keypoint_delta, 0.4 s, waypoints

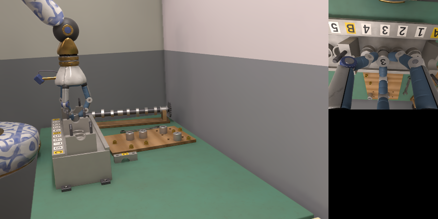R -289 230 1012, -1 100 -1, 15 1 99, 23, tips 0 -20 147, 17 10 147, -17 10 146. Base. Camera 353, -1 22 98, 100 4 0

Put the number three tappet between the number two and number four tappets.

R500507501503501513498500484t500508497i490493495m508495496
